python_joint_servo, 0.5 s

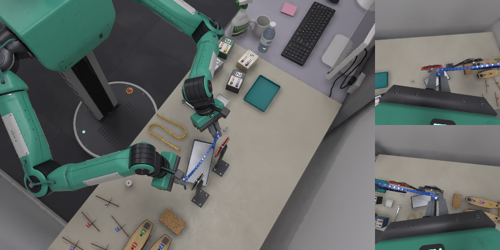R joints 62 25 -48 92 -130 85 21, 735 -108 412, 49 26 -83, 46 -89 0, 7. L joints 61 21 -50 97 -143 96 42, 711 89 410, 54 -8 -84, -15 -99 -1, 7. Torso joints 812. Camera 863 -232 1422, -23 26 -94, 73 68 0
right.servo_j([1.077, 0.443, -0.840, 1.610, -2.272, 1.490, 0.362])
right.gripper.move(0.007)
left.servo_j([1.058, 0.361, -0.868, 1.690, -2.500, 1.668, 0.734])
left.gripper.move(0.007)
torso.move(0.812)

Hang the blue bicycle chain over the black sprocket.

right.servo_j([1.067, 0.532, -0.790, 1.575, -2.184, 1.448, 0.217])
right.gripper.move(0.000)
left.servo_j([1.172, 0.263, -1.020, 1.565, -2.496, 1.637, 0.908])
left.gripper.move(0.000)
